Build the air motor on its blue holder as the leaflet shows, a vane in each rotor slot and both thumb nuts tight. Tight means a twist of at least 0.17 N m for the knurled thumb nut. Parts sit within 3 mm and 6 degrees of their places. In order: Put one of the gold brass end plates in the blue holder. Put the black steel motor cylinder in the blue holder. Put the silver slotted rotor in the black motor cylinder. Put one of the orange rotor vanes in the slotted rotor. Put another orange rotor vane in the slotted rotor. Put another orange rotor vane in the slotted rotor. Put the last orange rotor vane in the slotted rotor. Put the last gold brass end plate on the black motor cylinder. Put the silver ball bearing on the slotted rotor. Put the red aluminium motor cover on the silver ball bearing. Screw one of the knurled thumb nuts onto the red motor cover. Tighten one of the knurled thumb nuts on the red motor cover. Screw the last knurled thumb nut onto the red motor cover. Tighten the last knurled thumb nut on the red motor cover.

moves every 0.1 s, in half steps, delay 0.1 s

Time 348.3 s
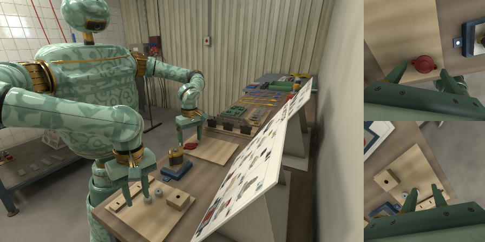C522 R462593345499600500417499444037e398511328 L502599431499600500411499454084e517541503

L498528501
L498526501
L500516500
L500508500
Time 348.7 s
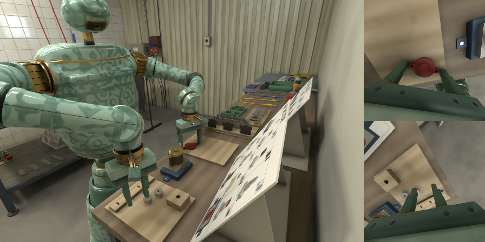C522 R462593345499600500417499444037e398511328 L502604431499600500411499454084e516544503

hold
hold
L498500501500500500481
hold
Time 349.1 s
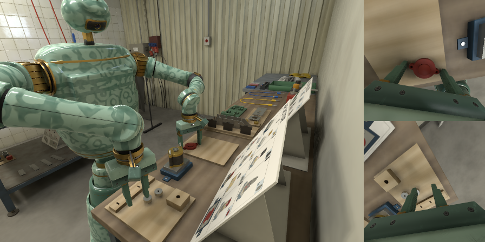C522 R462593345499600500417499444037e398511328 L502605431499600500411499454084e516544503

hold
hold
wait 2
L500482500500496500500
L498460497500490500500
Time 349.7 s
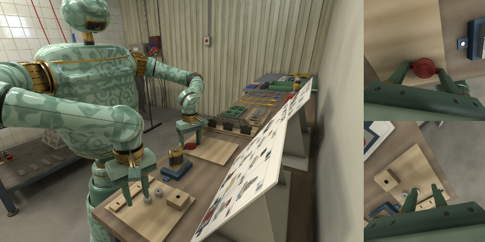C522 R462593345499600500417499444037e398511328 L502605432499600500411499454074e516544503

L494434485500486500500
L487414472500484500500
L481410457500482500500
L476418443500480500500
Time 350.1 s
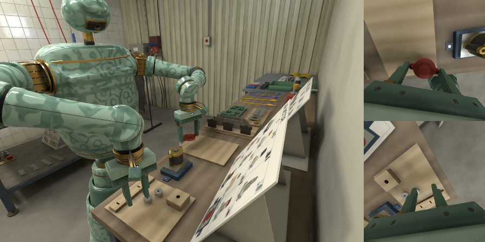C522 R462593345499600500417499444037e398511328 L500590427500600499417499445074e518536499

L471430429500478500500
L465442420500478500500
L461460412498478501500
L461476412498478501500
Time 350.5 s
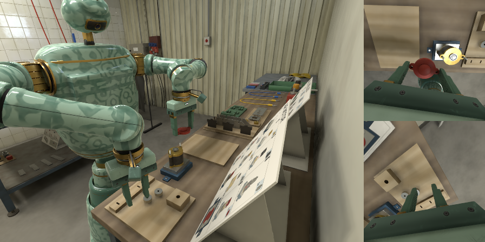C522 R462593345499600500417499444037e398511328 L493575409500600500428500430074e517523478

L466498421498480501500
L473518435498482501500
L484528460497484500500
L493528483499488498500
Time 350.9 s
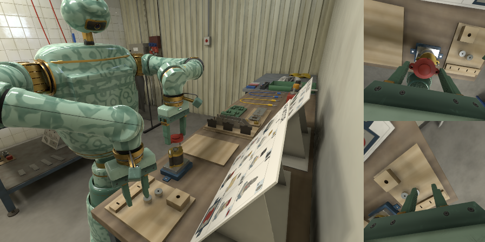C522 R462593345499600500417499444037e398511328 L487577396499600500438500421074e512522465

L498518497
hold
hold
hold
hold
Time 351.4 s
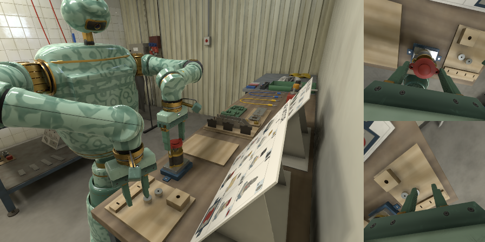C522 R462593345499600500417499444037e398511328 L487580395499600500441500419074e511524463

L498500501494502495500
L499502498483506483500
L498504501482508481500
L498506501490506490500
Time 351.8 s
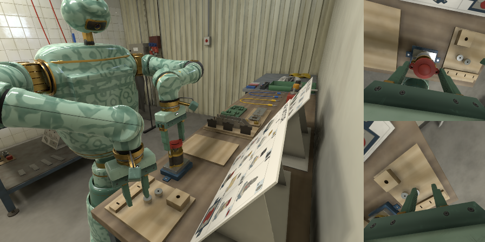C522 R462593345499600500417499444037e398511328 L487580395508599491438498422074e512526466

L498508501498502497500
L498510501
L498510501
L500512500
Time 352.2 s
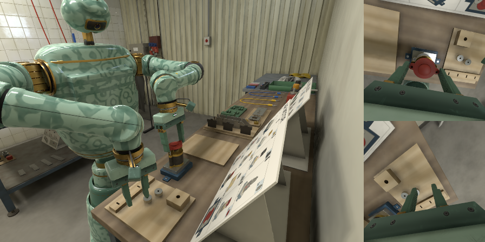C522 R462593345499600500417499444037e398511328 L486582395509599489437497422074e512527466

L500516500
L501520502
L500496500502500499500
hold
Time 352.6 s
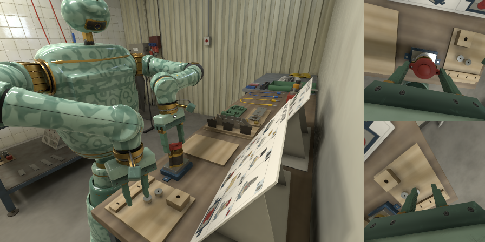C522 R462593345499600500417499444037e398511328 L486583395509599488438497422074e512528467

hold
hold
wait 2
L500500500
L500504500
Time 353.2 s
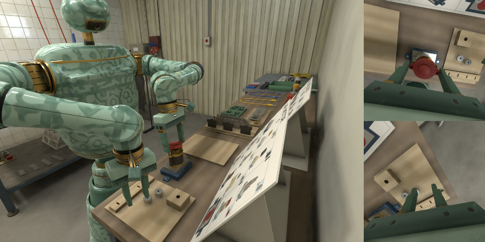C522 R462593345499600500417499444037e398511328 L486582395510599489438498422074e512527466

L500508500
L500508500
L500508500
L500512500
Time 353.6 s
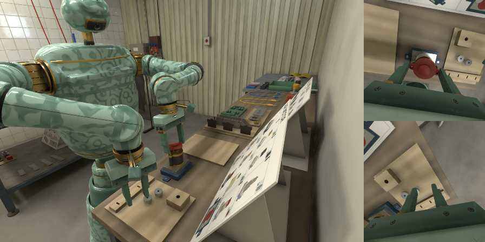C522 R462593345499600500417499444037e398511328 L486583395510599488438497422074e512528467

hold
L500498500
hold
hold
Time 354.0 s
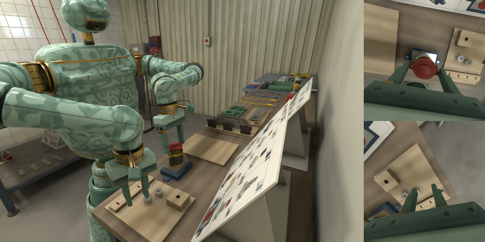C522 R462593345499600500417499444037e398511328 L486583395509599489438497422074e512528467

hold
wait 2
L502504499
L502508499
L500508500
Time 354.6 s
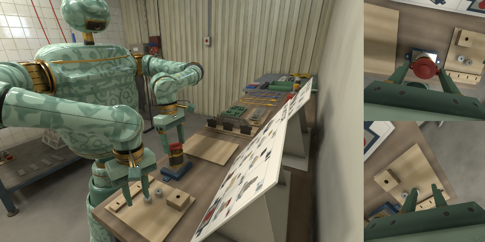C522 R462593345499600500417499444037e398511328 L486583395510599489438497422074e512528466

L498508501
L500508503
L502510503
L500510500
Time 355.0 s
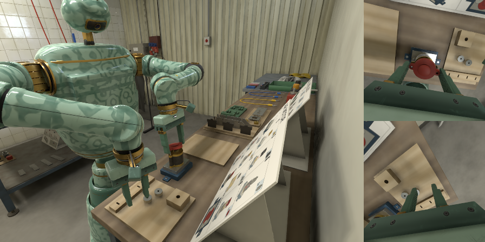C522 R462593345499600500417499444037e398511328 L486583395510599488438497422074e512528467

L499510498
hold
L500510500
hold
hold
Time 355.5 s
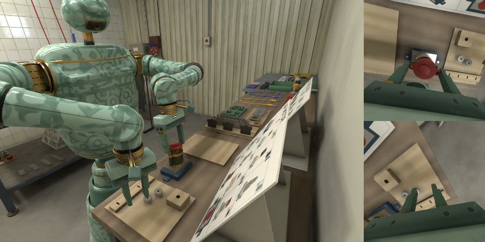C522 R462593345499600500417499444037e398511328 L486584395510599488438497422074e512528467

L502508499
L503508498503498500500
L500508500
L497506502
L498502504500504500500
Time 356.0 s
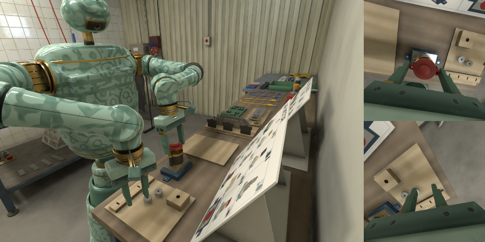C522 R462593345499600500417499444037e398511327 L487584394510599490439498421074e512528466

L501502504500508500500
L498502501
L496502498
L497502500500502500500
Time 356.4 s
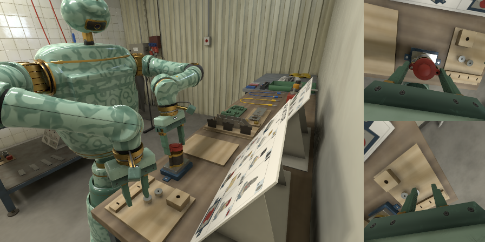C522 R462593345499600500417499444037e398511327 L487584394509599489437497422074e512529466

L498502501500500500500
hold
hold
hold
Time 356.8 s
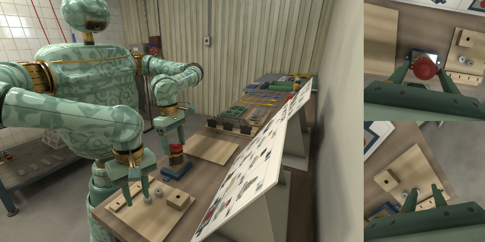C522 R462593345499600500417499444037e398511328 L487585394510599490437498422074e512529466

L500500500
L502498499500502500500
L498498501
L495498503
L498498504498500501500
L501500504498498501500
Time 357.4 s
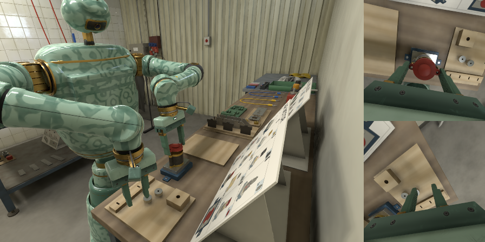C522 R462593345499600500417499444037e398511328 L487585394510599490437498422074e512529466

L498500501
L496500498
L497500500
L498500501500502500500
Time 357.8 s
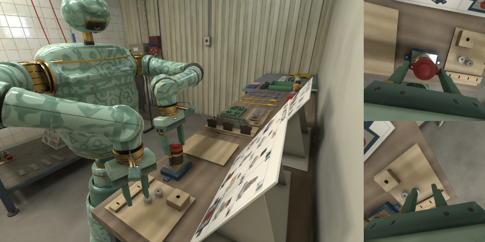C522 R462593345499600500417499444037e398511328 L487585394510599489438498422074e512529466

hold
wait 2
L498502501
L498506501
hold
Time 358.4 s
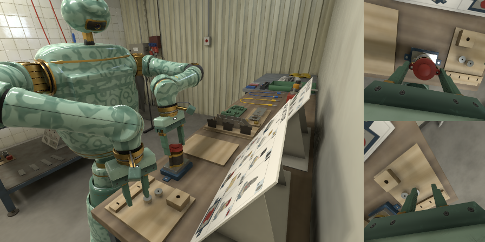C522 R462593345499600500417499444037e398511328 L487585394510599489438498422074e512529466

hold
hold
L500498500500500500500
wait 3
L500500500500500500510
hold
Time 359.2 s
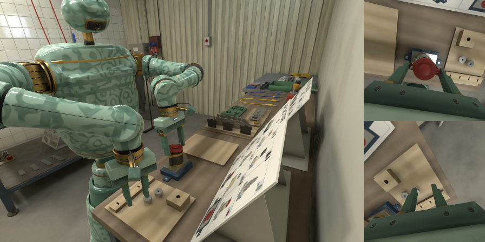C522 R462593345499600500417499444037e398511328 L487585394510599490438498422076e512529466

hold
L498498501
hold
hold
R507492513 L498480501500502500500
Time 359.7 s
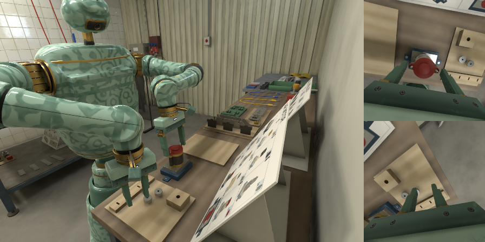C522 R462593345499600500417499444037e398511328 L487585394510599490438498422084e512529466

R516486526 L500460507
R531492547 L508448536
R541506561 L519446568502500503500
R541522561 L526456592503500505500
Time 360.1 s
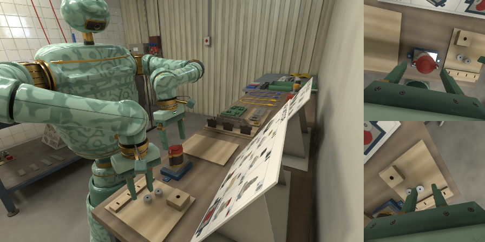C522 R466592350499600500417499444037e403511329 L487578397510599489437498422084e514524469

R535530549 L530470604506500505500
R519530530 L529482609506500505500
R508524514 L529488609507500507500
R502514506 L529494612509500506500
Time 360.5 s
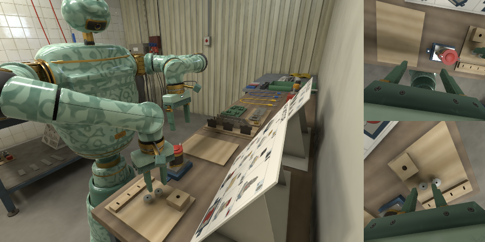C522 R473598361499600500417499444037e413516334 L494571421506600492437498422084e520518495

R501504502 L530498611509498506500
L526504602508498504500
L523508587506500505500
L515512563506500505500
